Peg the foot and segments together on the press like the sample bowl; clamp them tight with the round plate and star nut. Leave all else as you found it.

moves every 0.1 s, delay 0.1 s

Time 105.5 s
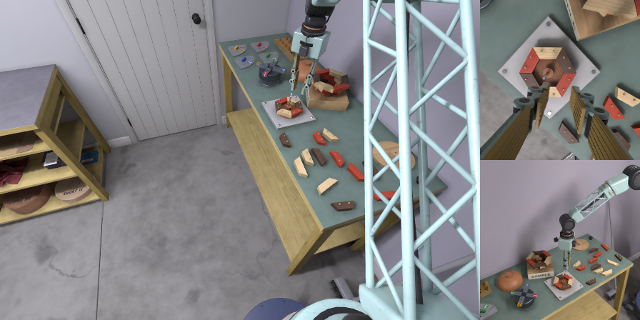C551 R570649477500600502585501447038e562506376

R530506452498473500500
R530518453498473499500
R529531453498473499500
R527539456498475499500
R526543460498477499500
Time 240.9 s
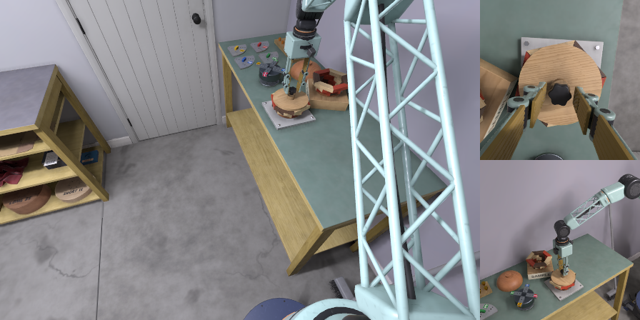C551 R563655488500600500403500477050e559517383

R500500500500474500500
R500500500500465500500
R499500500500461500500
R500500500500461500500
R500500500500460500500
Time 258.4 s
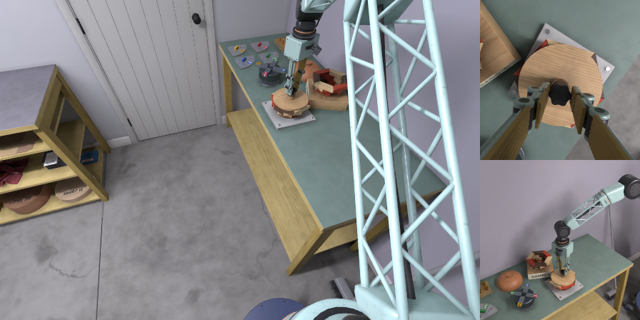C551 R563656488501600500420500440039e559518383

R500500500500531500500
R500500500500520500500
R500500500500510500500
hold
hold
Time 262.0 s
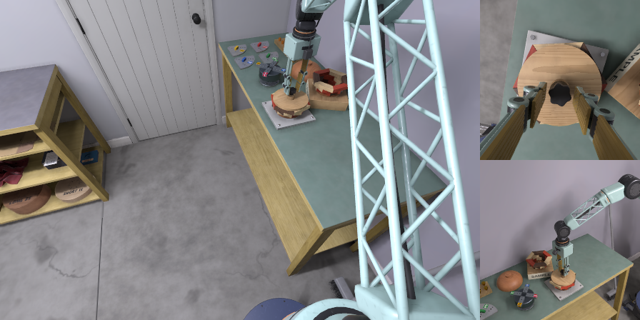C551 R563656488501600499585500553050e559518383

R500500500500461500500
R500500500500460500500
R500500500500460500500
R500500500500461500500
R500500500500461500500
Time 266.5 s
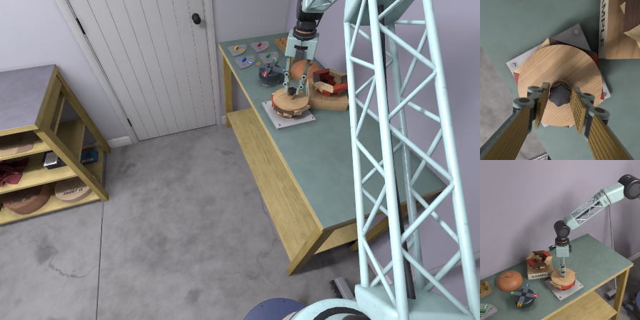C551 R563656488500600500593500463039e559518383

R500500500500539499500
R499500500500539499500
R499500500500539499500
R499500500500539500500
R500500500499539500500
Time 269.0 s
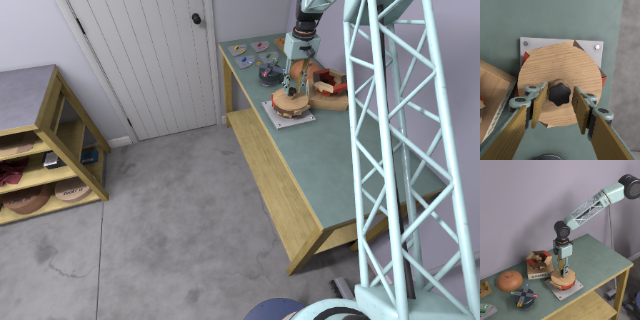C551 R563656488500600500402500478050e559518383

R501500500500497500500
R501500500500491500500
R500500500500482500500
R500500500500471500500
R500500500500463500500
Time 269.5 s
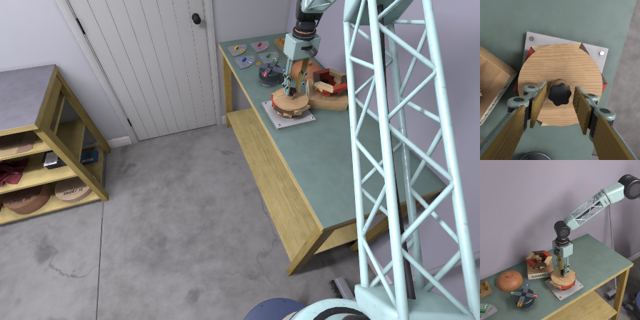C551 R563656488500600500409500458050e559518383

R500500500500461500500
R500500500500461500500
R500500500500461500500
R500500500500461500500
R500500500499461500500
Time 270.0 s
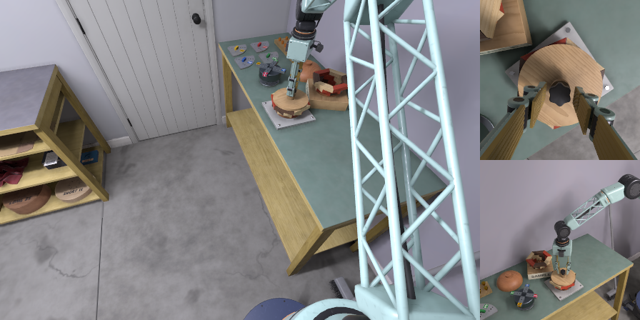C551 R563656488500600500470500405050e559518383

R500500500499461500500
R500500500500461500500
R500500500500461500500
R500500500500461500500
R500501500500461500500
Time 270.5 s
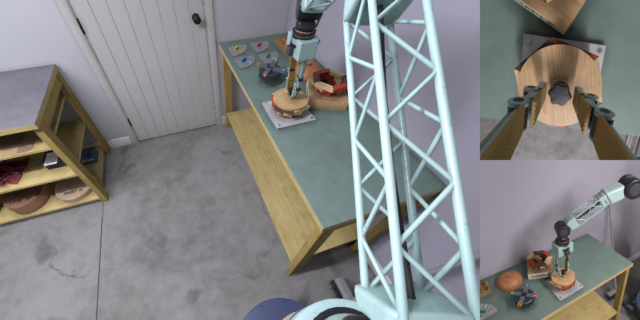C551 R563656488501600500537500407050e559518383

R500500500500461500500
R500499500500461500500
R500500500499460500500
R500500500499461500500
R500501500500461500500
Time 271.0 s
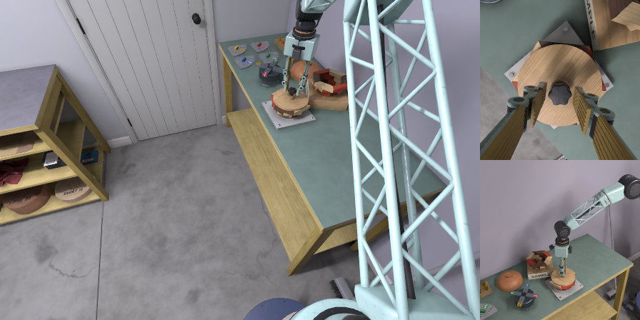C551 R563656488501600500591499459050e559518383

R500500500500460500500
R500499500500460500500
R500500500500461500500
R500500500500461500500
R500500500500461500500
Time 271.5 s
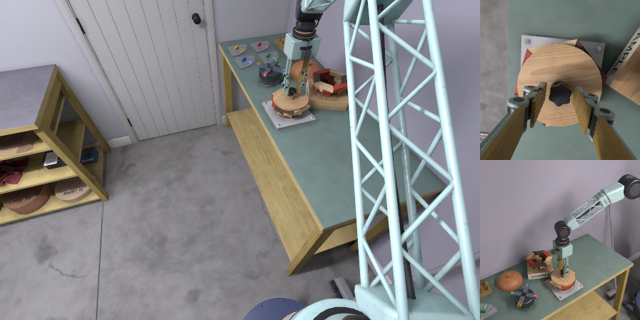C551 R563656488501600500594499534050e559518383

R500500500499461500500
R500500500499461500500
R500500500500461500500
R500500500500461500500
R500500500500461500500
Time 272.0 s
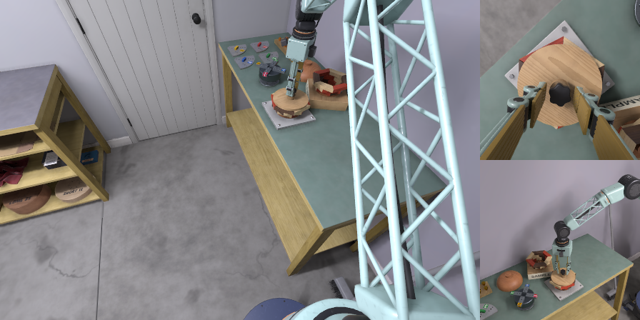C551 R563656488501600500544500590050e559518383

R500501500500461501500
R500500500500461501500
R500499500500461500500
R500500500500461500500
R500500500500461500500
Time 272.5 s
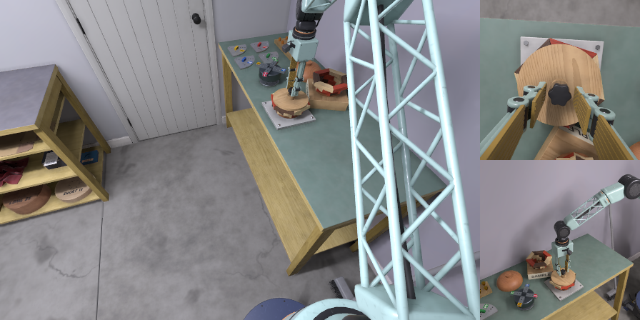C551 R563656488500600500463500593050e559518383

R500500500500461500500
R500500500500461500500
R500500500500461500500
R500500500500464500500
R500500500500474500500
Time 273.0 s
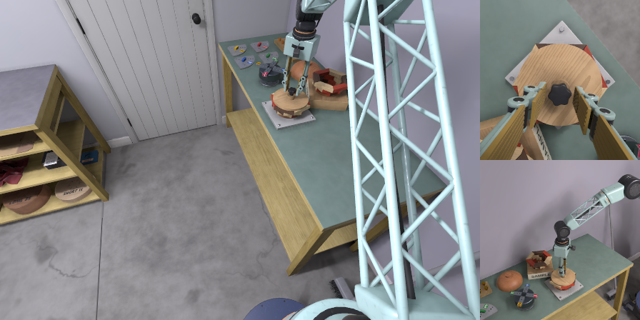C551 R563656488500600500413500549050e559518383

R500500500500484500460
R500500500500493500460
R500500500500499500460
R500500500500500500460
R500500500500500500490
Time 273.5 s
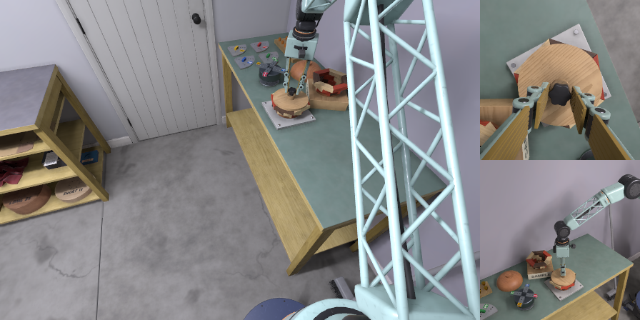C551 R563656488500600500404500529039e559518383

R500500500500501500490
R500500500500502500490
R500500500500507500500
R500500500500516500500
R500500500500527500500
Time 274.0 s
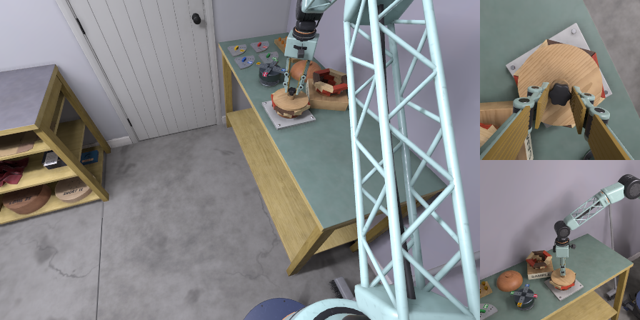C551 R563656488500600500407500537039e559518383

R500500500500536500500
R500500500500539500500
R500500500500539500500
R500500500500539500500
R500500500500539500500
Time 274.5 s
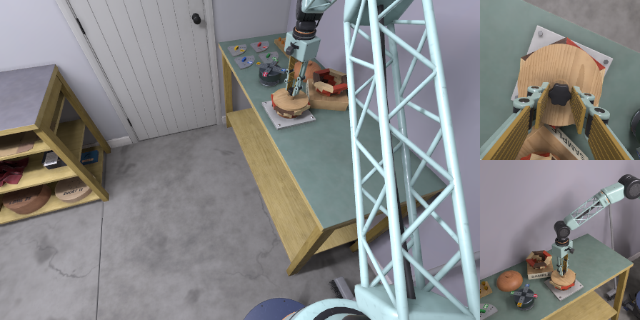C551 R563656488500600500460500592039e559518383

R500500500500539500500
R500500500500540500500
R500500500500540500500
R500500500500539500500
R500500500500539500500
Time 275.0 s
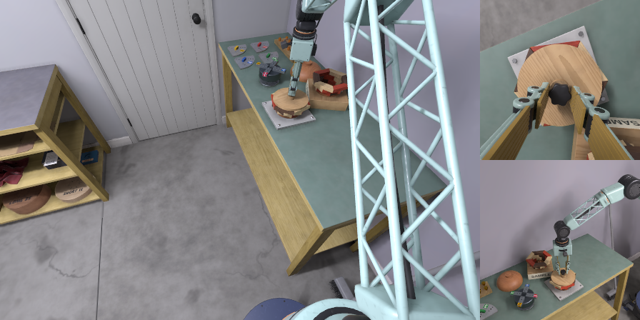C551 R563656488500600500527500596039e559518383

R500500500500539500500
R500500500500539499500
R500500500500539499500
R500500500500540500500
R500500500500540500500
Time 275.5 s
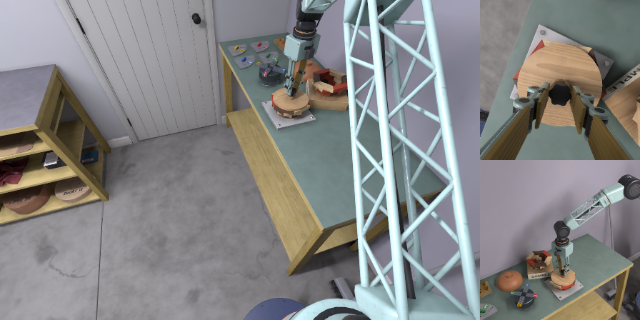C551 R563656488500600500590500544039e559518383

R500500500500539499500
R500500500500539499500
R500500500500539499500
R500500500500539499500
R500500500500539499500
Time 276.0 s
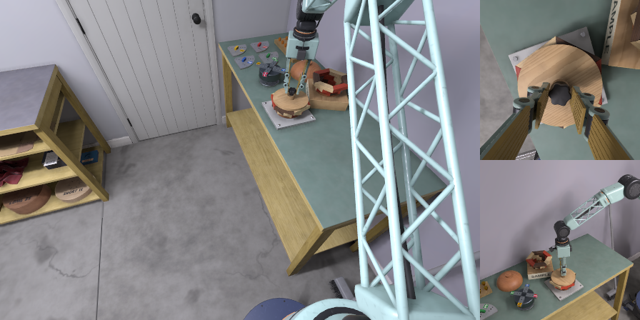C551 R563657488500600500595500470039e560518383

R500500500500540499500
R500500500500540499500
R500500500500539499500
R499500500500540499500
R499500500500536499500
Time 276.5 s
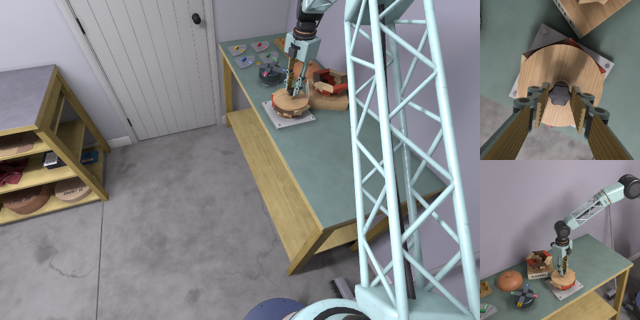C551 R563657488500600500555500416039e559518383

R499500500499527500500
R501500500500488501500
R501500500
hold
R501500500501498500500
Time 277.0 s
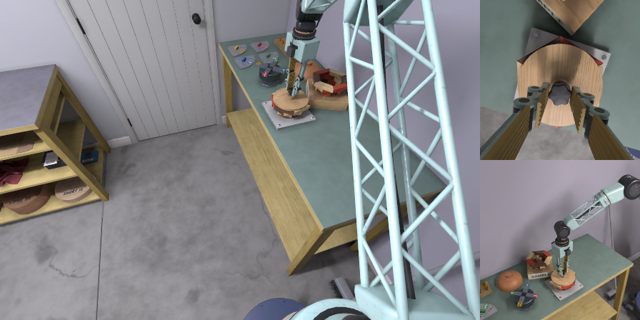C551 R563657488500600500547500412039e559518383

hold
R500500500501505500500
R501500500501515500500
R501500500501522500500
R501500500501522500500
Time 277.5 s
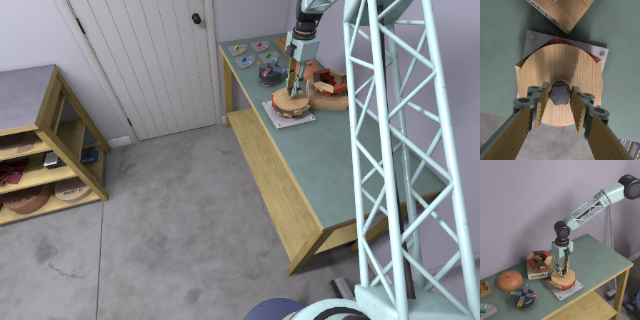C551 R563657488500600500534500406039e559518383

R501500500501516500500
R500500500500510500500
hold
hold
R500500500500514500500
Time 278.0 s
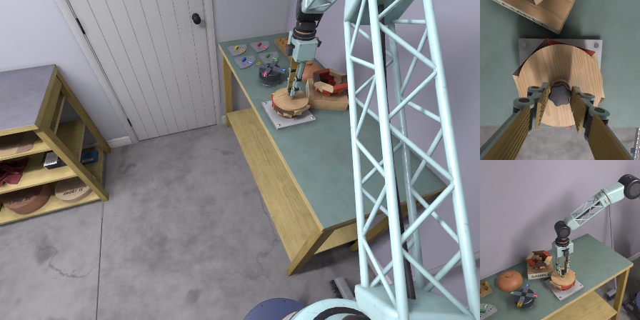C551 R563657488500600500518500402038e559518383

R500500500500525500500
R500499500500528500500
R500499500500527500500
R500499500500524500500
R500499500500520501500
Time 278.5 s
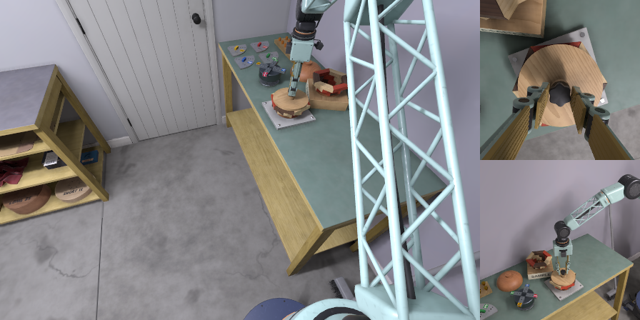C551 R563657488500600500476500403039e559518383

R500499500500516501500
R500499500500513500500
R500499500500509500500
hold
hold
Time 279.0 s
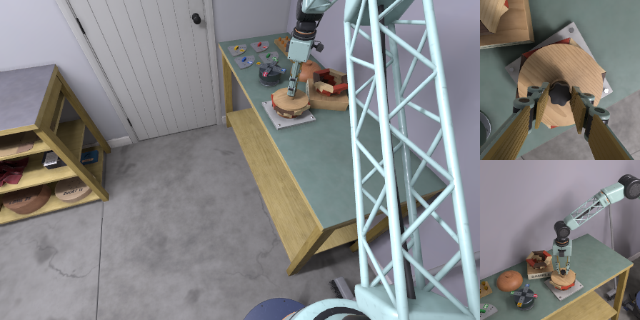C551 R563657488500600500462500408039e559518383

hold
hold
hold
hold
R501498500500504500518
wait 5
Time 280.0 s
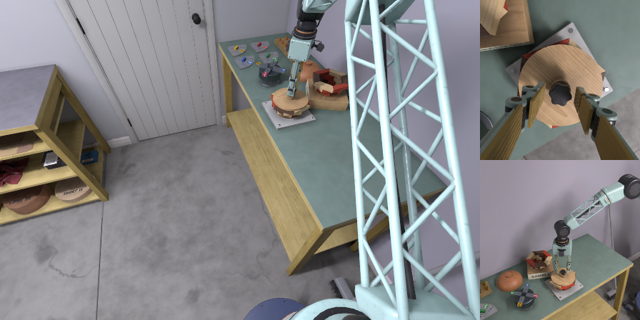C551 R564656488500600500459500409057e560518383

hold
R500497500
R500489500
R500479499
R499469499
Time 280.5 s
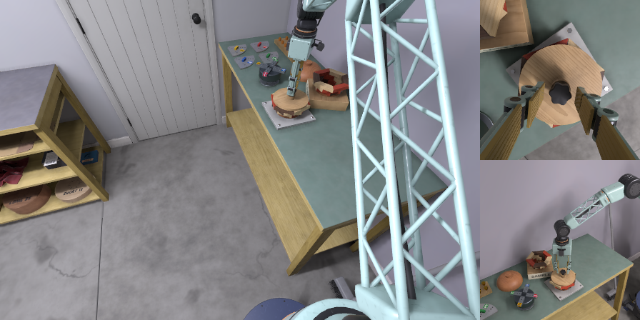C551 R564654488500600500458500409057e560517382

R500461500
R500461500
R500466500
R500477500
R500487500
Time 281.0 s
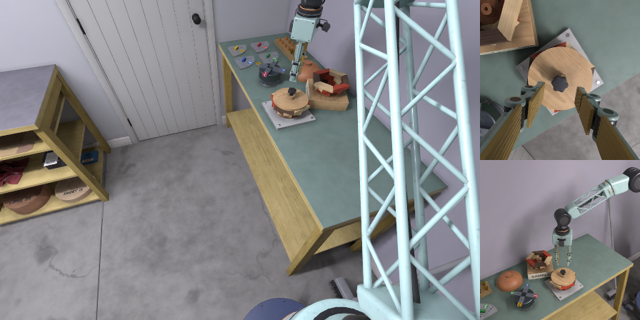C551 R563634488500600501458501409057e559507376

R500495500
hold
R500500500
hold
hold
hold
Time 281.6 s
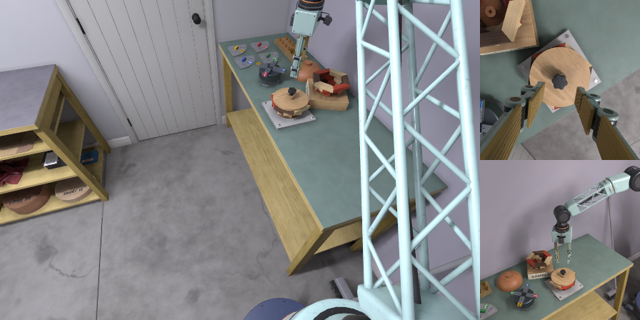C551 R563631488500600500459500409057e559507376

hold
R500501500
hold
hold
hold
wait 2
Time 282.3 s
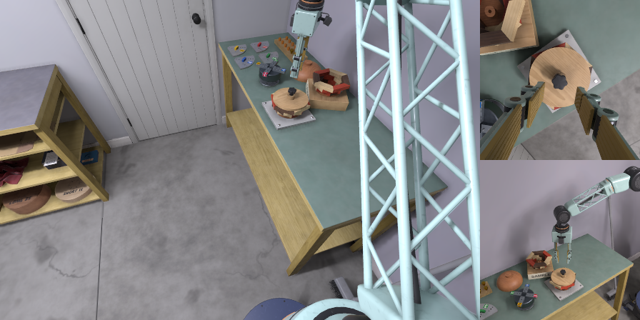C551 R563632488500600500459500409057e559507377

hold
hold
hold
hold
hold
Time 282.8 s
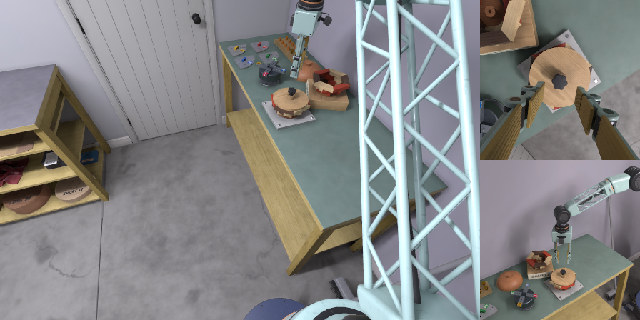C551 R563632488500600500459500409057e559507377

done
